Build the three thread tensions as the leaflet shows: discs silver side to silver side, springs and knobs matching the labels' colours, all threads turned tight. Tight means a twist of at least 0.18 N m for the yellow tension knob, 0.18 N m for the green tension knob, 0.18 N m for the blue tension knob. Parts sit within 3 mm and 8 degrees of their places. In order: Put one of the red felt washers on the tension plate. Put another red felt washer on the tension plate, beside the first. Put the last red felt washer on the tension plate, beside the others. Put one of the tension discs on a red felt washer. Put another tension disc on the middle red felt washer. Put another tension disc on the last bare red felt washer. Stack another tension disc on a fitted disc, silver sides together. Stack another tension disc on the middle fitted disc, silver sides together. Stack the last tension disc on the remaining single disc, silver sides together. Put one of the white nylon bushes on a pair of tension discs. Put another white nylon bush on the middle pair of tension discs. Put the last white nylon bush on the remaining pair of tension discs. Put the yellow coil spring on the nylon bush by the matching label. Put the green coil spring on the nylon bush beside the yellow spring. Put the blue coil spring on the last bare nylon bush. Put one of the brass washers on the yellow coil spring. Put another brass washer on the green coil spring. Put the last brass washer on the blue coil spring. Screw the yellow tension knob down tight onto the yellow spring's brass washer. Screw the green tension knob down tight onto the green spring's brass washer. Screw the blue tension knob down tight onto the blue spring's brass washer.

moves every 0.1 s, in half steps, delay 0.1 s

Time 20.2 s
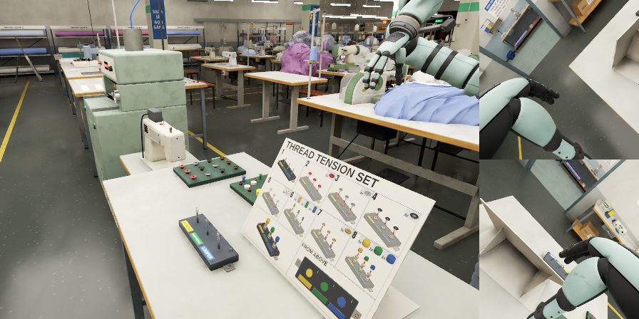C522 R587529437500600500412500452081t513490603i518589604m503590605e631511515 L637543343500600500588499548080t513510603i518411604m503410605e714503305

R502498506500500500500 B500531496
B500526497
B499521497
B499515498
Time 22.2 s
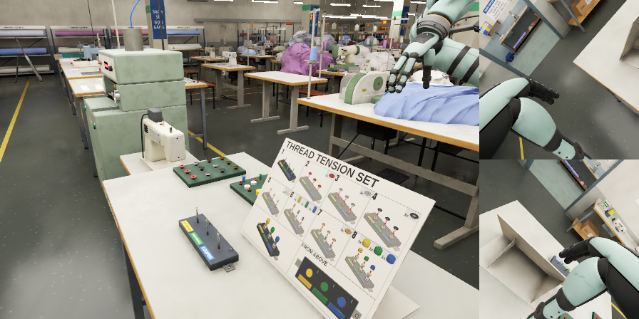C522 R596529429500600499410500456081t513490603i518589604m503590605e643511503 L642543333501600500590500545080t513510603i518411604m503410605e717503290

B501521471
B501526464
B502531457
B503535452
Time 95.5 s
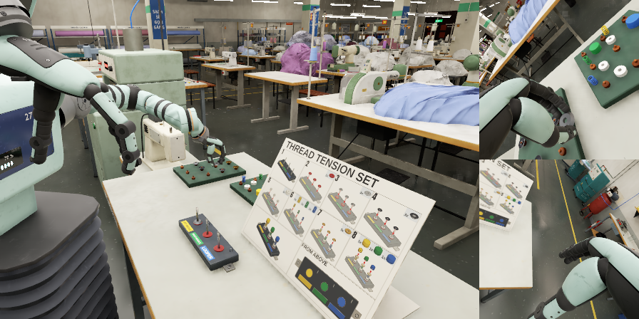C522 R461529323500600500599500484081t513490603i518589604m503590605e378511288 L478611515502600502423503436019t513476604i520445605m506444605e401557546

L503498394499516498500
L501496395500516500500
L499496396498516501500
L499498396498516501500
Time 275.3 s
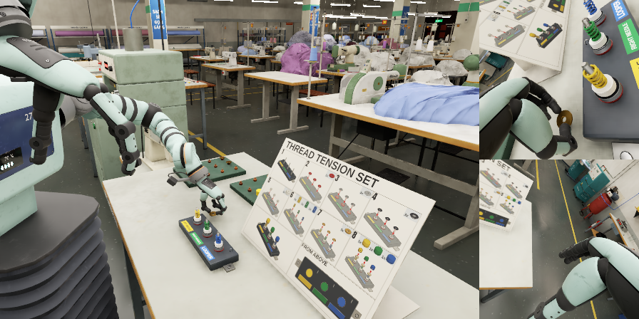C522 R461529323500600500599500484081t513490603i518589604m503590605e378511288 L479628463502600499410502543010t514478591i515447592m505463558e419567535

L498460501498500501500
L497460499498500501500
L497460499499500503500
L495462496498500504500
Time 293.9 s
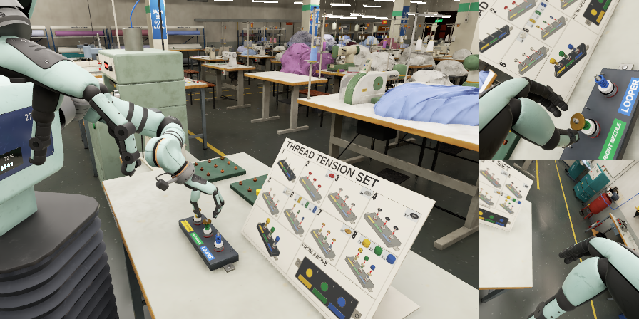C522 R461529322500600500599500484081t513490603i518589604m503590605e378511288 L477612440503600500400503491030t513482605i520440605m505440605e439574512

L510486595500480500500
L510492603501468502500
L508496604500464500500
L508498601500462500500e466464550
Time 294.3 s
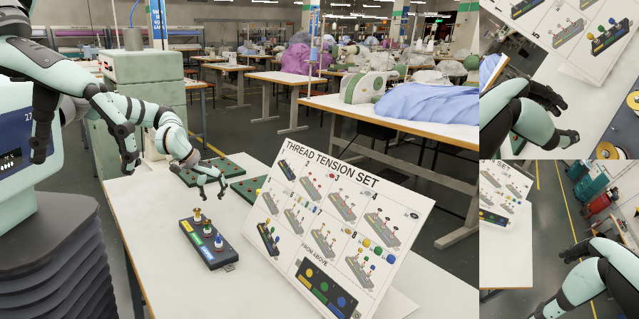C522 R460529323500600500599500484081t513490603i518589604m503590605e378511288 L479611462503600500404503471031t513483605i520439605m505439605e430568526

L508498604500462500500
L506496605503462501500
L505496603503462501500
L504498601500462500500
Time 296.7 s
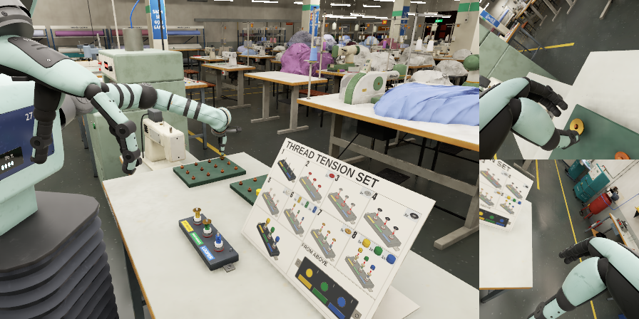C522 R461529323500600500599500484081t513490603i518589604m503590605e378511288 L480622578499600503511503401031t513483605i520439605m505439605e413553542

hold
hold
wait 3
L498494497
hold
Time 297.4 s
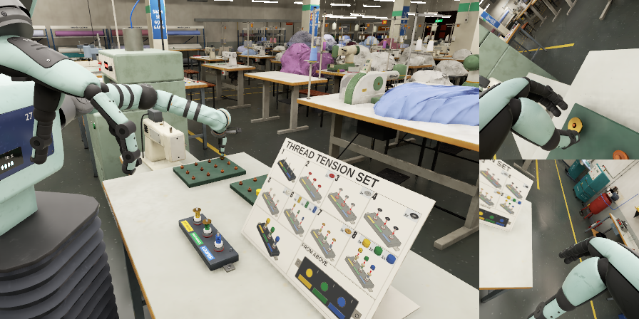C522 R461529323500600500599500484081t513490603i518589604m503590605e378511288 L480622578499600503510503401031t513483605i520439605m505439605e412553542

hold
hold
L497510499
L497522499499500498500
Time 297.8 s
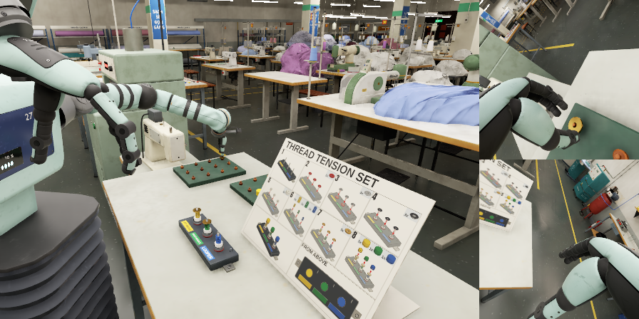C522 R461529323500600500599500484081t513490603i518589604m503590605e378511288 L480623578499600503510503401031t513483605i520439605m505439605e413554542

L497520499
L498514497
L498506497
hold
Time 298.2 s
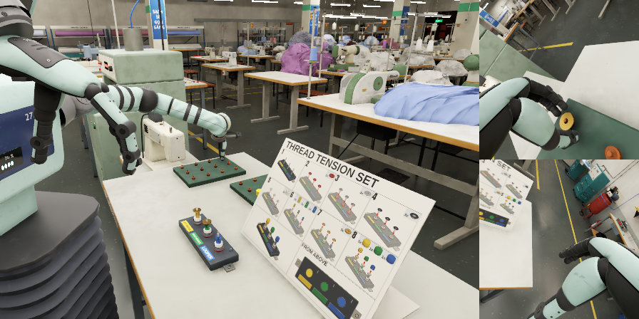C522 R461529323500600500599500484081t513490603i518589604m503590605e378511288 L480627577500600502511502401031t513483605i520439605m505439605e413556541

L497496499
hold
Lt500495500i500503500m500503500
Lt500493500i500505500m500505500
Lt500493500i500505500m500505500
Lt500494500i500505500m500505500
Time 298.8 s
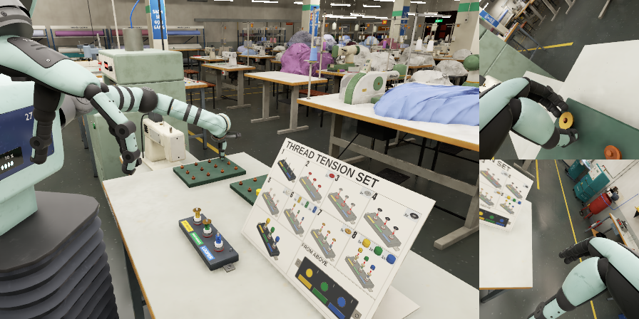C522 R461529323500600500599500484081t513490603i518589604m503590605e378511288 L480627578500600502511502401023t513478605i520443605m505443605e413556541

Lt500495500i500505500m500505500
Lt500498499i500501500m500501500
Lt500494498i499502499m500502499
Lt500492497i499503498
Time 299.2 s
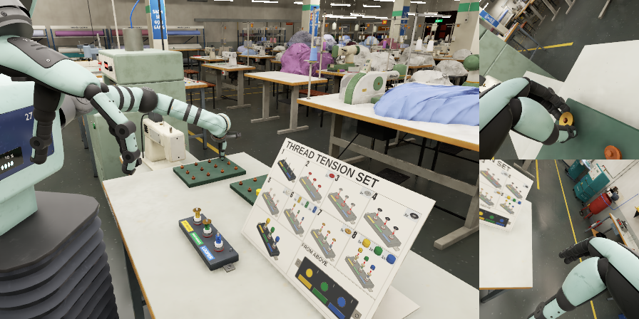C522 R461529323500600500599500484081t513490603i518589604m503590605e378511288 L480627578500600502511502401018t513476605i521445606m505445606e413556541

Lt500491498i499504499m500504499
L497488499m500504498
L499478498t501493498
L498466497
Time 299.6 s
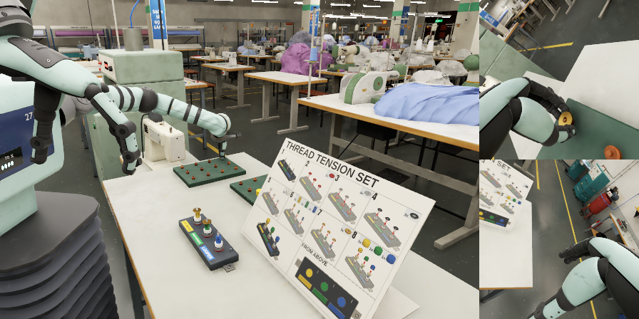C522 R461529323500600500599500484081t513490603i518589604m503590605e378511288 L480626578500600502510502401017t513475605i520445605m505445605e413555542

L498454489
L498442462500502500500
L500438432500508500500
L501454410500520500500
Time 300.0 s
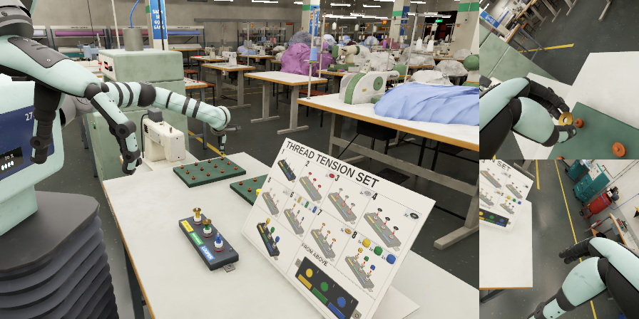C522 R461529323500600500599500484081t513490603i518589604m503590605e378511288 L480616572500600503509503400017t513475604i520445605m505445605e410547544

L500474398498530501500
L501486392498536501500
L503494394498538501500
L501498392498538501500
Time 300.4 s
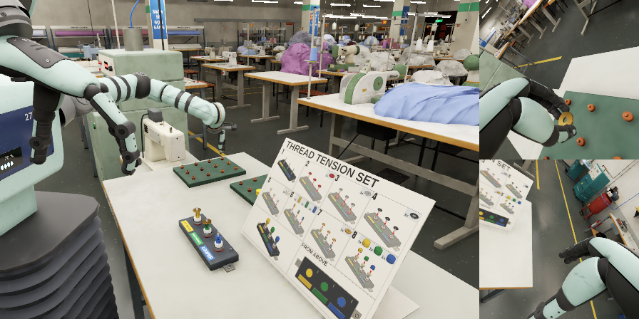C522 R460529323500600500599500484081t513490603i518589604m503590605e378511288 L481611550501600503486503401017t513475604i520445605m505445605e409544545

L501498392498538501500
L500498391498538501500
L500498391498538501500
L501498392497538499500
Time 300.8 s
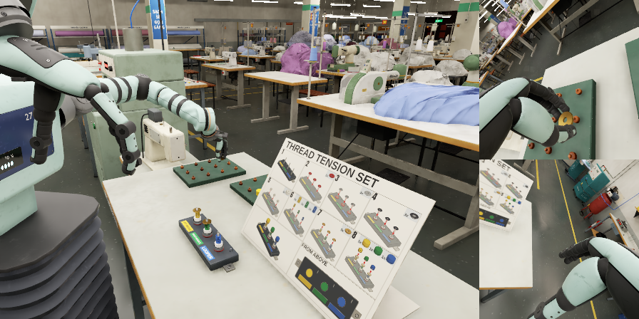C522 R461529323500600500599500484081t513490603i518589604m503590605e378511288 L482611527501600503458503409017t513475604i520445605m505445605e411547543

L503498394499538498500
L501498392500538500500e534532479
L501498392498538501500
L501496395498538501500
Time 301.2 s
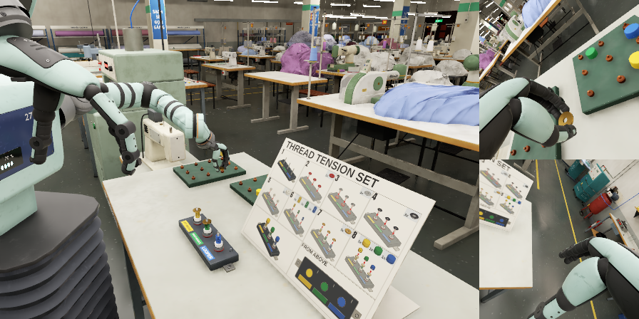C522 R461529323500600500599500484081t513490603i518589604m503590605e378511288 L482611503502600503434503425017t513475604i520445605m505445605e418554539

L501496395499538498500
L500498393499538498500
L500498393498538501500
L501496395498538501500
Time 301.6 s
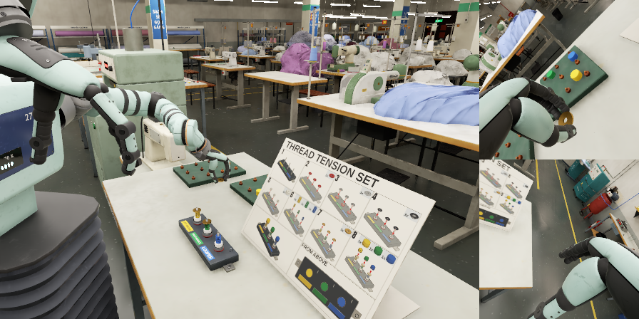C522 R461529323500600500599500484081t513490603i518589604m503590605e378511288 L483611480503600502415503447017t513475604i520445605m505445605e427563531

L501496395499538498500
L501498395499538498500
L501496395498538501500
L501496395498538501500
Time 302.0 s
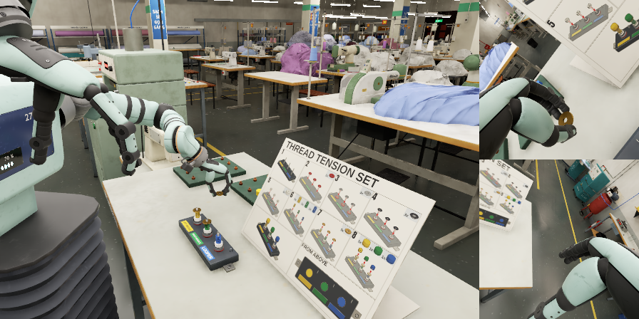C522 R461529323500600500599500484081t513490603i518589604m503590605e378511288 L484611456503600501404503474017t513475604i520445605m505445605e436570518

L500498398497536499500
L499500396499528498500
L502500400499518498500e535514420
L500502415e528508428
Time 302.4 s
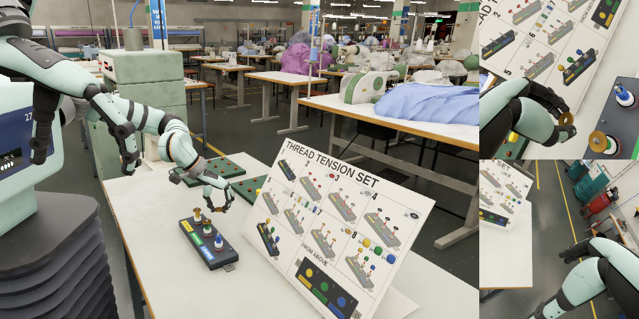C522 R460529323500600500599500484081t513490603i518589604m503590605e378511288 L485611433503600501400503497017t513475604i520445605m505445605e444574503

L499502435
L499506460
L498510479
L500504493
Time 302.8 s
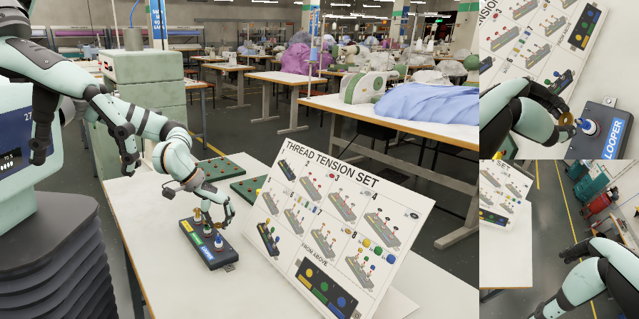C522 R460529322500600500599500484081t513490603i518589604m503590605e378510288 L485613420503600501400503499017t513475604i520445605m505445605e446576493

L498500501
hold
hold
hold
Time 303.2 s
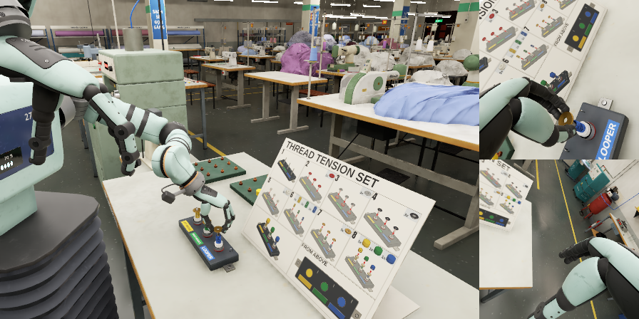C522 R460529323500600500599500484081t513490603i518589604m503590605e378510288 L485614419503600500400503499017t513475604i520445605m505445605e446576493

hold
L499498503t499493499i499505499
L501498504
hold
L498496504
hold
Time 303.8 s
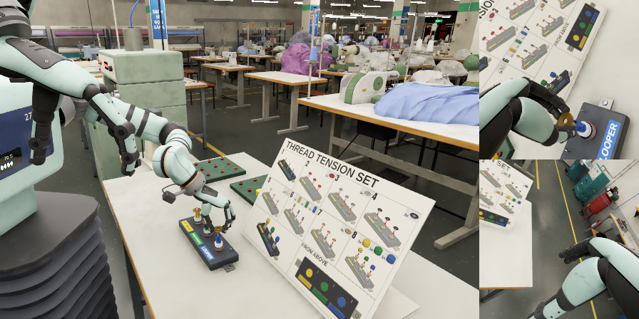C522 R460529323500600500599500484081t513490603i518589604m503590605e378510288 L485614419503600500400503499017t512476605i520446605m505445605e446576493

Lt502492498i500503499
L497498502492500498500
L497498502478500496500
L495498503477500494500
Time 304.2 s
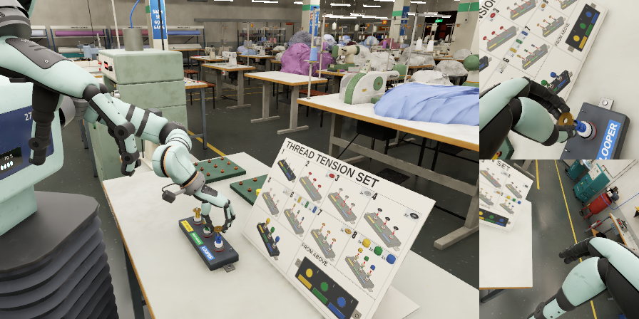C522 R461529322500600500599500484081t513490603i518589604m503590605e378510288 L485614419504600495400504499017t513475605i521446605m505445605e445577496

hold
hold
hold
hold
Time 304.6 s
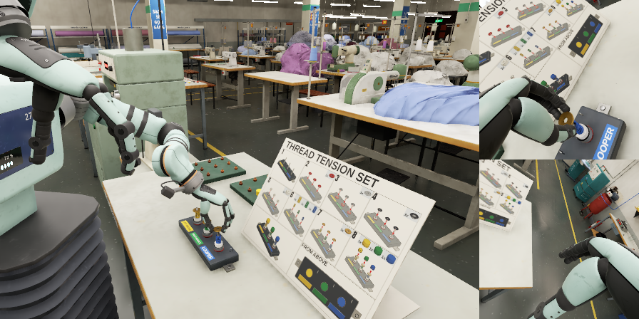C522 R460529323500600500599500484081t513490603i518589604m503590605e378510288 L485614420506599488400506498017t513475605i521446605m505445605e443578498

hold
L498498504493502505500
L498500504491502508500
L498504504495500506500
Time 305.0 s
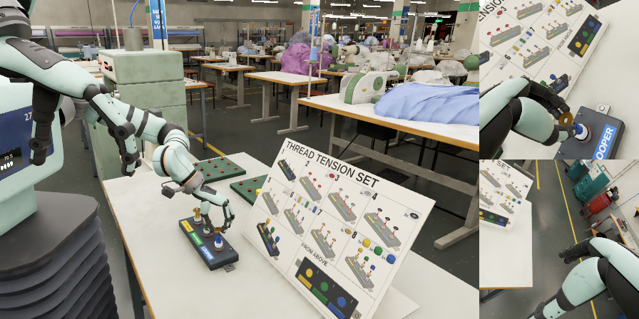C522 R460529323500600500599500484081t513490603i518589604m503590605e378510288 L485614419503599485400503499017t513475605i521446605m505445605e443578499

L499506503
L499504503
hold
hold
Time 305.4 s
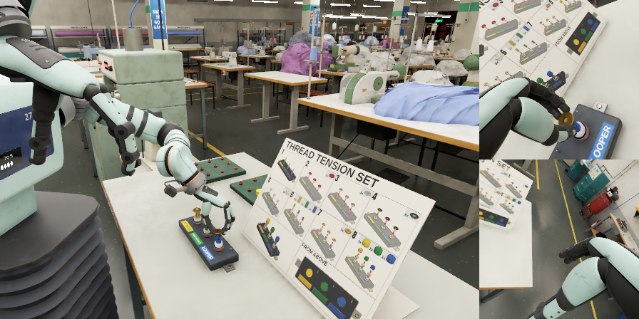C522 R461529323500600500599500484081t513490603i518589604m503590605e378510288 L485616420502599484400501499017t513475605i521446605m505445605e442578500

hold
L498502501498500501500
L498508501
L498504501498500501500
hold
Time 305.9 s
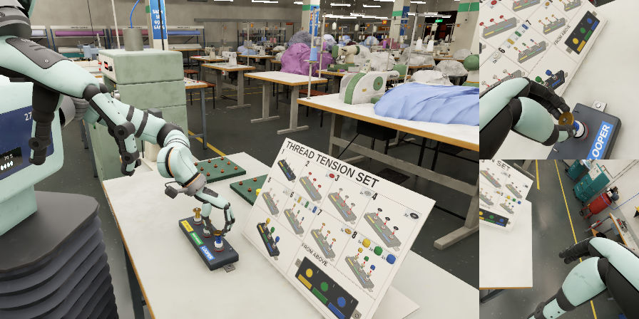C522 R460529323500600500599500484081t513490603i518589604m503590605e378510288 L485617420501599483400501499017t513475605i521446605m505445605e442579500

hold
L497498502500502500500t501494499m500502500
Lt500498500i500501500m500501500
L498496501500502500500t500501500i500499500m500499500
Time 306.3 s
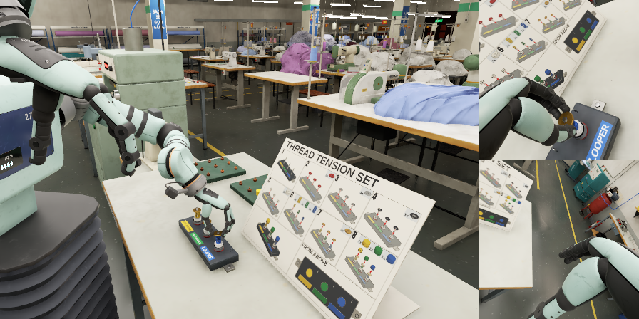C522 R461529323500600500599500484081t513490603i518589604m503590605e378510288 L485617420501598482400500499017t513475605i521446605m506445605e442579500

L498496501499504498500t500501500i500499500
L498494501t500502500i500498500m500498500
L498490504500500500500t500502500i500497500m500498500
L496480512t500506500i500495500m500494500
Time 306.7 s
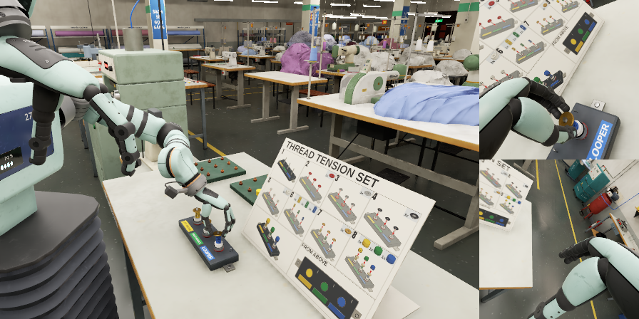C522 R460529323500600500599500484081t513490603i518589604m503590605e378510288 L485616420501598482400501501021t513477605i521444606m506443605e442578501

L494474526t500507500i499494500m500494500
L490476556502500499500m500496500
L486480582503500501500t500503499
L490486599506500501500e469464582
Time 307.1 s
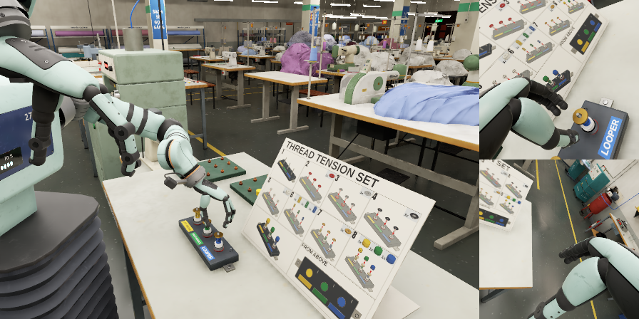C522 R461529322500600500599500484081t513490603i518589604m503590605e378511288 L483612428501599483400501501033t513484605i520438606m506437605e439574511

L496492604507500500500e463458581
L505496603507500500500e456458574
L515496599507500500500e456458564
L523498598507500500500e460458554
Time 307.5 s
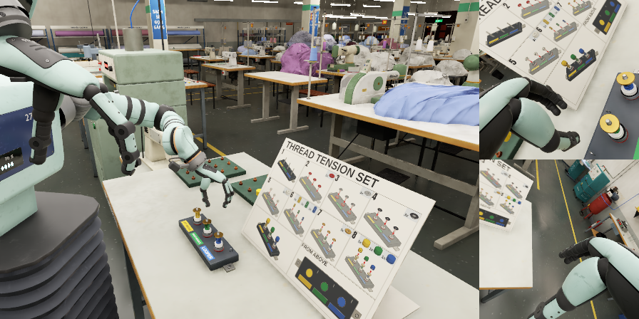C522 R461529323500600500599500484081t513490603i518589604m503590605e378511288 L483611451501599488400501501034t512484604i520437606m506437605e429565528

L532498597506500498500e464460544
L543496592506500498500
L550498587507500500500
L558502581509498499500
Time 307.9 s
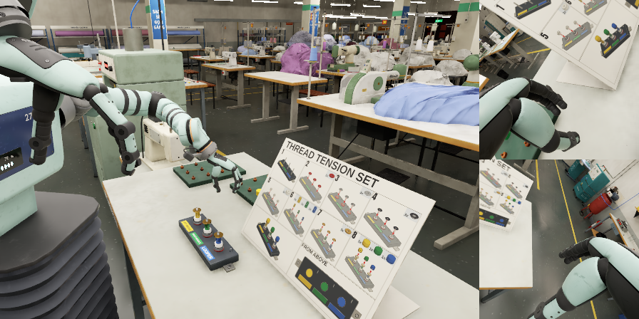C522 R460529323500600500599500484081t513490603i518589604m503590605e378511288 L492611472502600492400502502034t512484604i520437606m506437605e423557536

L564504575508498497500
L568508567506500498500
L568516560506500498500
L563526549506500498500
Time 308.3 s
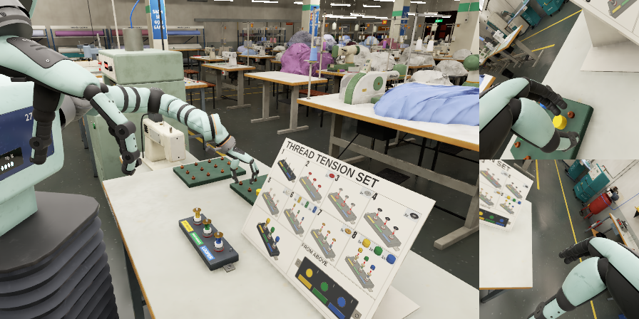C522 R461529323500600500599500484081t513490603i518589604m503590605e378511288 L506613488502600497400502501034t512484604i520437606m506437605e425557534

L552532537
L530532518
L511528505
L500516500
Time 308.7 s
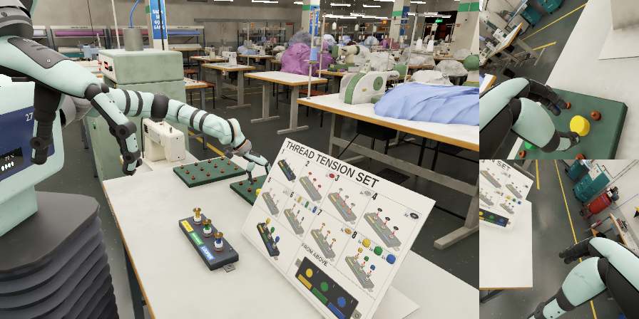C522 R461529323500600500599500484081t513490603i518589604m503590605e378511288 L516620495502600499400502501034t512484604i520437606m506437605e428562531

hold
L496498498
hold
hold
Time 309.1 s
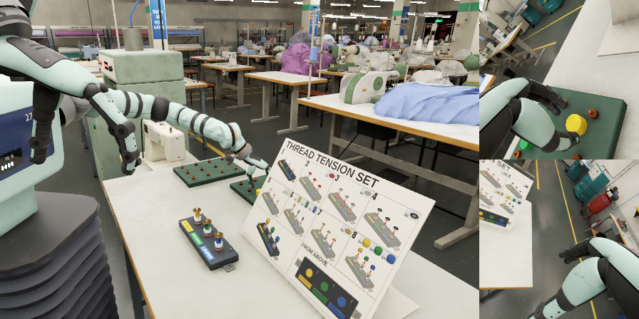C522 R460529323500600500599500484081t513490603i518589604m503590605e378511288 L516622495503600499400503501034t512484604i520437606m506437605e428562530

hold
L499496498
L498496497
hold
hold
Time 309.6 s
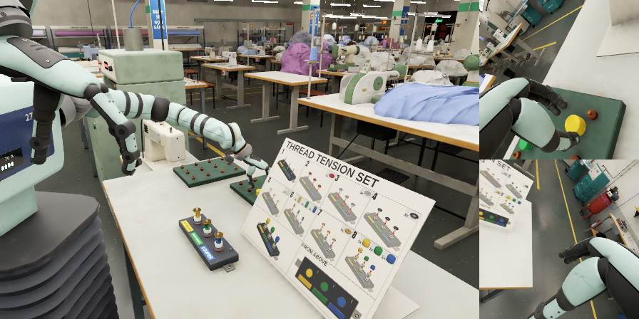C522 R461529323500600500599500484081t513490603i518589604m503590605e378511288 L516622495502600499400502501034t512484604i520437606m506437605e428562530

hold
L500510500
L501522502
L499522503
L498514501
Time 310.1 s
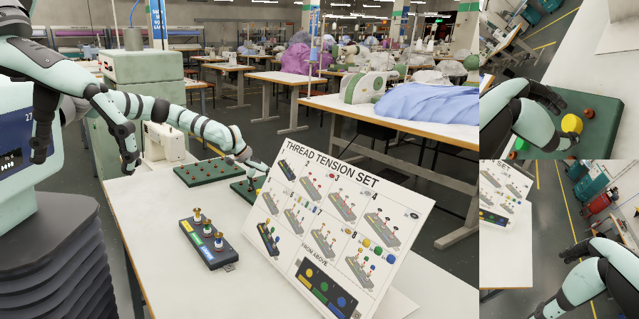C522 R461529323500600500599500484081t513490603i518589604m503590605e378511288 L516625495502600499400502501034t512484604i520437606m506437605e428564529

L497506499
L497500499502500499500
hold
hold
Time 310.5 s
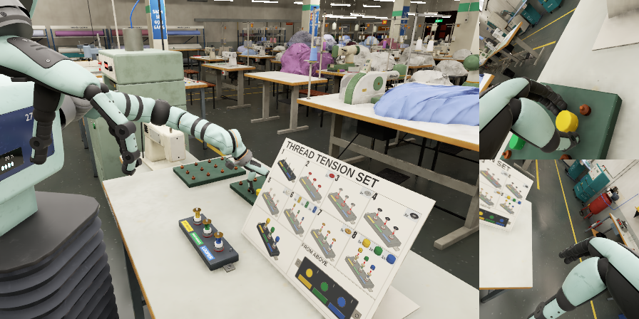C522 R461529323500600500599500484081t513490603i518589604m503590605e378511288 L516627495503600500400503501034t512484604i520437606m506437605e428565529

Lt500497500i500504500m500503500
Lt500495500i500506500m500505500
Li500506500m500505500
Lt500496500i500506500m500505500
Lt500496500i500506500m500505500
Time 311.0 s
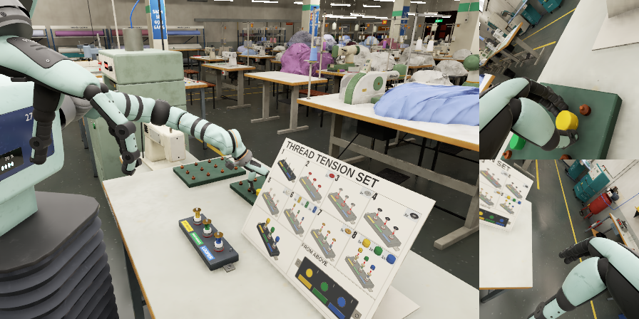C522 R461529323500600500599500484081t513490603i518589604m503590605e378511288 L516627495503600500400503501025t513480604i520443606m506442605e428565529

Li500507499m500505500
Lt500501500i500503499m500501500
Lt501495499i499503499m500502499
Lt501489497i499504498m500503498
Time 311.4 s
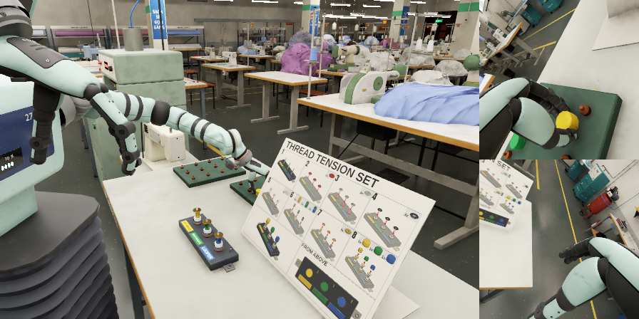C522 R461529323500600500599500484081t513490603i518589604m503590605e378511288 L516627495503600500400503501022t512481605i521447606m506445606e428565529

Lt502486496i499506498m500504498
L497496499t501487497
L497488499i499507498m499505498
L497478499
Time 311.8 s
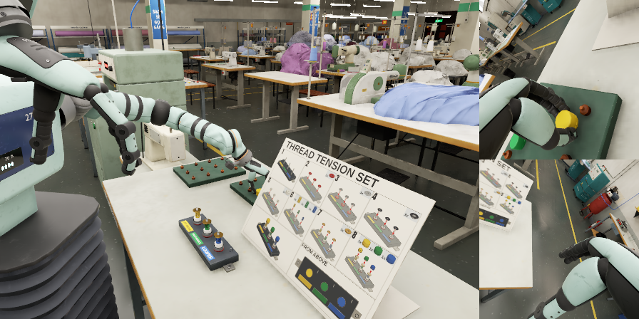C522 R461529323500600500599500484081t513490603i518589604m503590605e378511288 L516627495503600500400503501020t513478604i520446605m506446605e428565529

L497464499
L492452496
L474438479
L453430457
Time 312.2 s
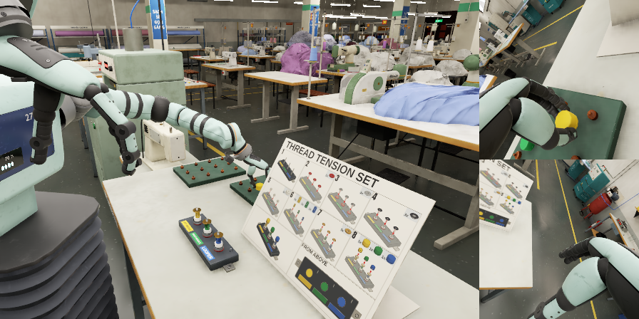C522 R461529323500600500599500484081t513490603i518589604m503590605e378511288 L515619494503600500400503501020t512478604i520446605m505446605e427560532

L435444440
L423468429
L418484426498498501500e498494501
L418494426
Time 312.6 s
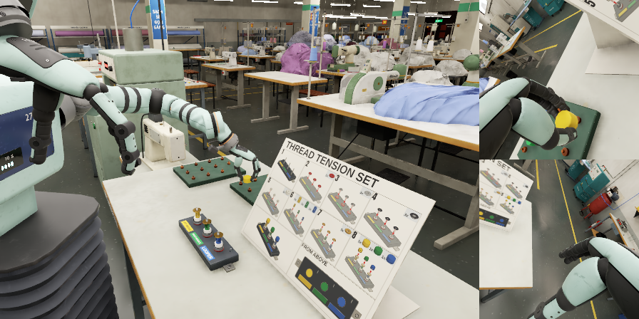C522 R460529323500600500599500484081t513490603i518589604m503590605e378511288 L501609480504600500400504501019t512478604i520446605m505446605e425556534

L418498426
L416500424
L416500424
L418502426
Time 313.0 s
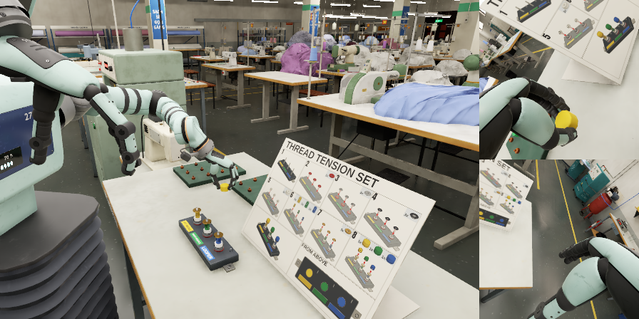C522 R461529323500600500599500484081t513490603i518589604m503590605e378510288 L483609464504600500400504500019t512478604i520446605m505446605e427561531

L430502437
L447504451501500502500
L464508469t501490498m500503499
L479508483t501492499i499506499
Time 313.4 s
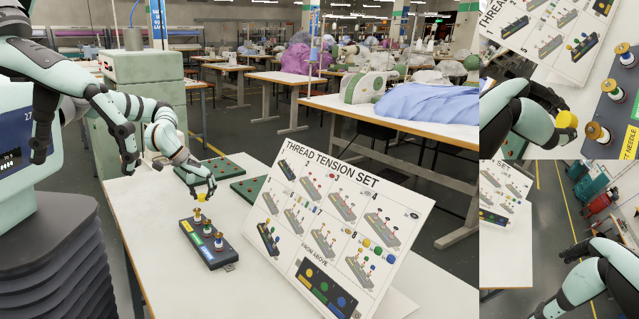C522 R460529323500600500599500484081t513490603i518589604m503590605e378510288 L470610451503600500400503500019t512478604i520446605m505446605e431568525

L490504492
Lt501491498
L498498501m501502500
hold
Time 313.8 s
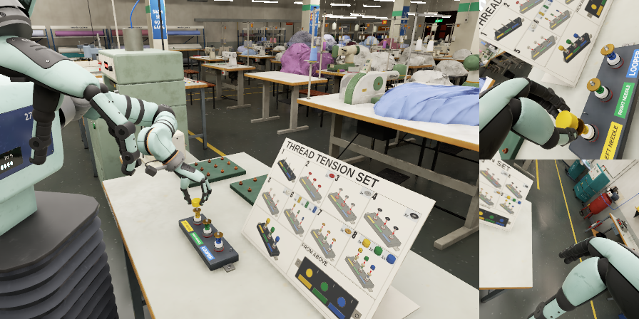C522 R461529323500600500599500484081t513490603i518589604m503590605e378510288 L468611450503600500400503500020t512479605i520447606m505446605e431569524

hold
hold
L498504501495500503500m499504499
L498508504492500506500
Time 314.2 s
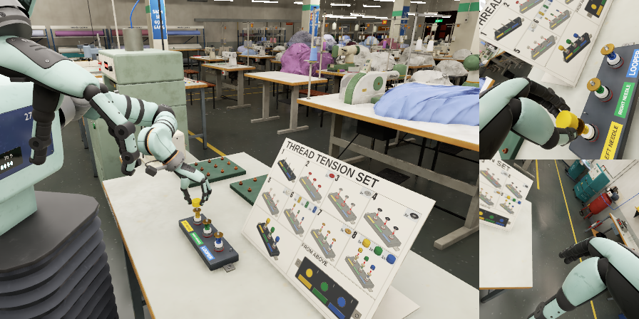C522 R460529323500600500599500484081t513490603i518589604m503590605e378510288 L468611450503600500400503500020t512479604i521446606m506445605e431569525

L498508504t501490497
L498508501498500501500
L498504501i498507498
hold
